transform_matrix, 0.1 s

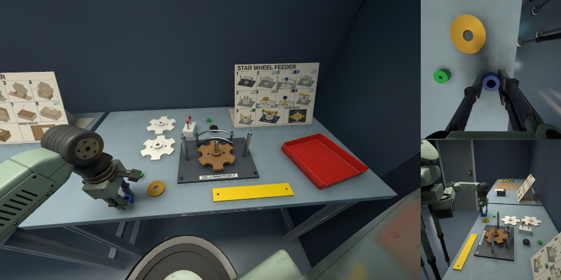R 518 122 21, 0 0 -100, -94 35 0, 30. Base. Head -25 43. Camera 231 -35 461, 66 -31 -69, -43 -90 0
matrix: -0.354 -0.935 0.000 0.518 -0.935 0.354 0.001 0.122 -0.001 0.000 -1.000 0.021; gripper: 0.030
base: 0.000 0.000 0.000
head: -0.440 0.758

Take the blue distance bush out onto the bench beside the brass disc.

matrix: -0.354 -0.935 -0.001 0.518 -0.935 0.354 0.001 0.122 -0.001 0.001 -1.000 0.020; gripper: 0.049
